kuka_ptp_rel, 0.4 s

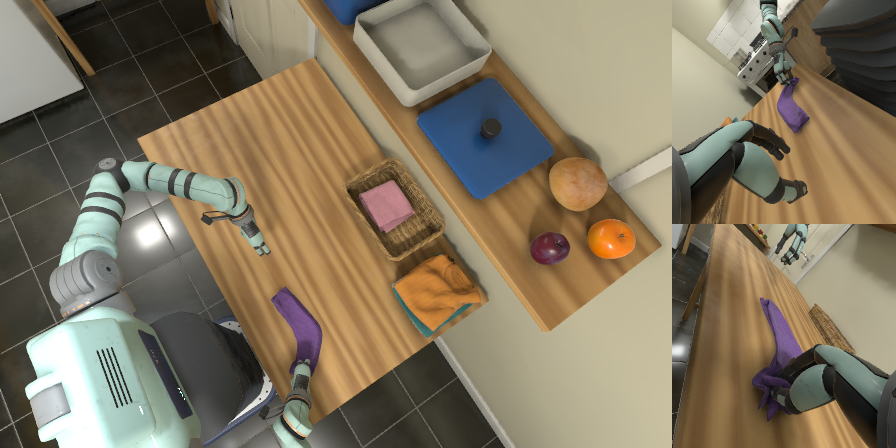R joints 26 67 -62 136 29 -52 59, 321 -149 13, 8 8 -99, 72 68 12, 0, tips 15 36 102, 19 48 105, 3 46 104. L joints 30 66 -29 119 112 -77 -16, 388 209 102, 0 0 -100, -17 99 0, 39, tips 12 -13 104, 18 -65 105, 3 -66 105. Torso joints 255. Base. Camera 345 -118 1221, 23 22 -95, 84 -54 8

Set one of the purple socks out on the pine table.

R: PTP_REL {A1 8.11, A2 0.13, A3 -1.00, A4 2.53, A5 13.13, A6 -9.44, A7 1.40}
L: PTP_REL {A1 -0.06, A2 0.04, A3 0.03, A4 0.08, A5 -0.03, A6 0.04, A7 0.01}
L: GRIP(39.3)
